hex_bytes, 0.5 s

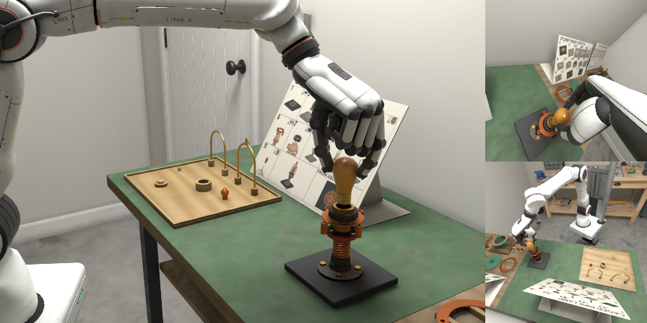R 173 327 863, -1 100 1, 88 1 -48, 23, tips 22 36 176, 22 97 178, 9 64 89, -14 61 79, -31 60 72. Camera 554, 0 35 94, 100 1 0

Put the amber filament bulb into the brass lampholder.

7FD80685E8077FB800F18800800800800800800800800800800800800800800800
